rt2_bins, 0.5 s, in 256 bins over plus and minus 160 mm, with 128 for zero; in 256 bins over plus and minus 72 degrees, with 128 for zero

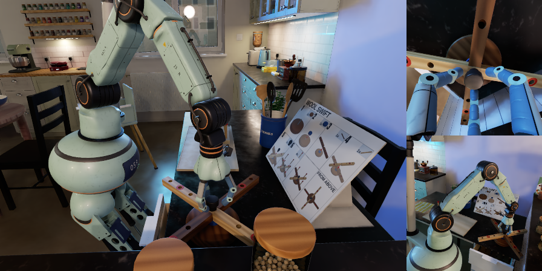R 412 -267 101, 1 0 -100, 54 -84 1, 48, tips 0 -32 147, 28 16 147, -28 16 147. Base. Camera 462 -783 527, -12 91 -40, 99 12 -3

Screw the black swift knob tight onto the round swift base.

0 128 128 128 127 128 232 169 128 128 128 128 128 128 128 128 128 128 128 128
